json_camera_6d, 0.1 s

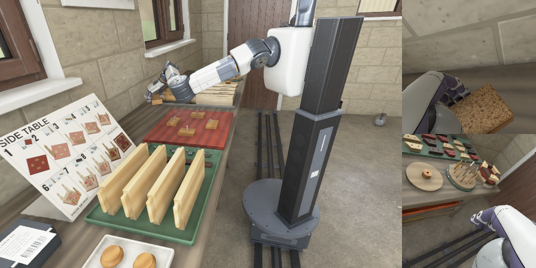R 553 -583 1507, 3 88 47, -41 -42 81, 96, tips 15 -12 123, 21 106 124, 4 106 125, -13 107 122, -28 104 102. L -285 -220 1326, -5 72 69, 97 -13 21, 56, tips 17 -10 125, 20 -82 125, 4 -80 125, -12 -79 121, -27 -77 109. Base. Camera 1284, -3 -88 -47
{"right": {"position": [0.553, -0.583, 1.507], "rotation": [-0.913, 0.220, -0.342, -0.406, -0.421, 0.811], "gripper": 0.096, "thumb": [0.015, -0.012, 0.123], "index": [0.021, 0.106, 0.124], "middle": [0.004, 0.106, 0.125], "ring": [-0.013, 0.107, 0.122], "little": [-0.028, 0.104, 0.102]}, "left": {"position": [-0.285, -0.220, 1.326], "rotation": [-0.239, -0.684, 0.690, 0.970, -0.130, 0.207], "gripper": 0.056, "thumb": [0.017, -0.010, 0.125], "index": [0.020, -0.082, 0.125], "middle": [0.004, -0.080, 0.125], "ring": [-0.012, -0.079, 0.121], "little": [-0.027, -0.077, 0.109]}, "base": [0.000, 0.000, 0.000]}

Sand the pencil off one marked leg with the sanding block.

{"right": {"position": [0.553, -0.583, 1.507], "rotation": [-0.913, 0.221, -0.342, -0.406, -0.421, 0.811], "gripper": 0.096, "thumb": [0.015, -0.012, 0.123], "index": [0.021, 0.106, 0.124], "middle": [0.004, 0.106, 0.125], "ring": [-0.013, 0.107, 0.122], "little": [-0.028, 0.104, 0.102]}, "left": {"position": [-0.251, -0.232, 1.337], "rotation": [-0.061, -0.705, 0.706, 0.998, -0.038, 0.049], "gripper": 0.041, "thumb": [0.017, -0.053, 0.113], "index": [0.020, -0.058, 0.120], "middle": [0.004, -0.067, 0.122], "ring": [-0.012, -0.072, 0.121], "little": [-0.028, -0.075, 0.109]}, "base": [0.000, 0.000, 0.000]}
